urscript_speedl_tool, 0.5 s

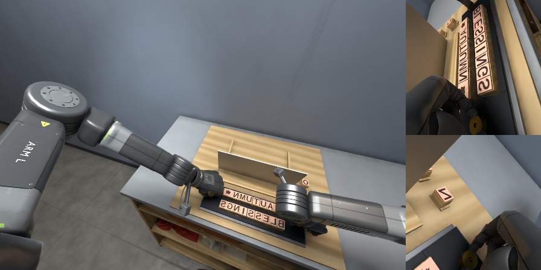R 317 585 208, 0 100 1, 100 0 5, 11, tips 15 29 124, 16 65 125, 6 45 63, -10 41 56, -22 42 51. L 31 584 309, -2 98 21, -100 -1 -4, 10, tips 16 -30 124, 16 -65 125, 7 -44 64, -9 -41 57, -21 -41 52. Base. Head 7 42. Camera 1489, 0 67 74, 100 0 0

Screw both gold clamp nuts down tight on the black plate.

speedl(in_tool([-0.001, 0.000, 0.000, 0.01, 0.01, -1.71]), a=5) # right
rq_move(214) # right
set_thumb([-0.002, -0.022, 0.004]) # right
set_index([-0.002, 0.024, 0.004]) # right
set_middle([0.000, 0.000, 0.000]) # right
set_ring([0.000, -0.001, 0.003]) # right
set_little([0.000, 0.000, 0.000]) # right
speedl(in_tool([-0.002, -0.001, 0.001, -0.36, 0.00, -1.68]), a=5) # left
rq_move(216) # left
set_thumb([-0.001, 0.023, 0.004]) # left
set_index([-0.002, -0.022, 0.004]) # left
set_middle([0.000, 0.001, 0.003]) # left
set_ring([0.000, 0.000, 0.003]) # left
set_little([0.000, 0.000, 0.000]) # left
set_base([0.000, 0.000, 0.000])
set_head([0.00, 0.00])
